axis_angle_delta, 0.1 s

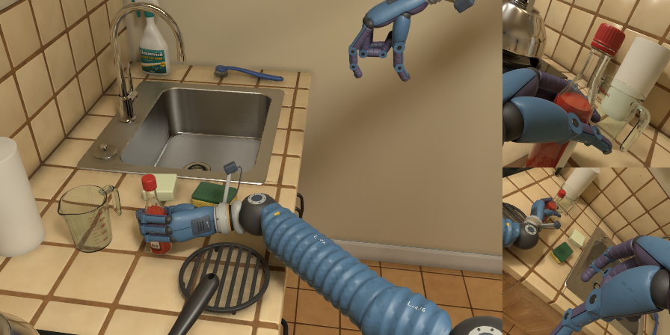R 642 -346 362, 0 0 -100, 100 0 0, 46, tips 15 -1 143, 15 84 142, 7 35 80, -9 31 70. L 1086 -219 73, 87 -41 -27, -47 -87 -18, 14, tips 15 -28 146, 23 -62 139, 5 -51 140, -10 -58 137. Camera 754 532 747, 13 -81 -58, -99 -15 0

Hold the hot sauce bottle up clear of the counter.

right position: 0.0 0.0 0.0; rotation: -0.63 -0.76 0.14 0.1; gripper: 4.6; thumb: 0.0 0.0 0.0; index: 0.0 0.0 0.0; middle: 0.0 0.0 0.0; ring: 0.0 -0.1 0.0
left position: 0.0 0.0 0.0; rotation: 0.24 0.80 -0.54 0.1; gripper: 0.0; thumb: 0.2 -3.2 -0.6; index: -0.2 1.6 -0.4; middle: 0.0 1.0 -0.4; ring: 0.0 0.5 -0.2
